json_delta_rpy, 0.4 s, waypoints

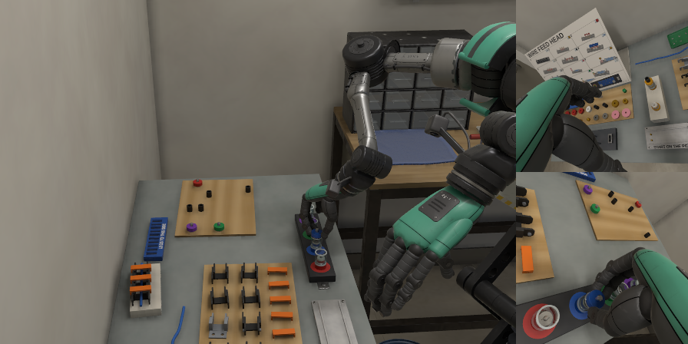R 398 -299 68, 2 0 -100, 39 -92 1, 17, tips 15 30 124, 24 63 126, 6 60 125, -10 43 56, -22 42 51. L 564 191 321, 0 0 -100, -100 0 0, 96, tips 15 12 123, 21 -106 124, 4 -106 125, -13 -107 122, -28 -104 102. Base. Camera 1029 693 827, -39 -79 -47, -90 44 0

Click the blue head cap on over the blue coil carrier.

{"right": {"position": {"x": -0.2, "y": 0.2, "z": 2.0}, "rotation": {"roll": 0.0, "pitch": 0.0, "yaw": 0.5}, "grip": 0.22, "thumb": {"thumb_x": -0.1, "thumb_y": -3.0, "thumb_z": 0.2}, "index": {"index_x": 0.2, "index_y": 2.7, "index_z": 0.6}, "middle": {"middle_x": 0.0, "middle_y": 2.4, "middle_z": 0.3}, "ring": {"ring_x": -0.1, "ring_y": 0.3, "ring_z": -0.2}, "little": {"little_x": 0.4, "little_y": 0.0, "little_z": 0.0}}, "left": {"position": {"x": -0.1, "y": 0.2, "z": 0.0}, "rotation": {"roll": 0.1, "pitch": -0.1, "yaw": 0.0}}, "base": {"forward": -0.1, "left": 0.3, "turn_left": 0.0}}
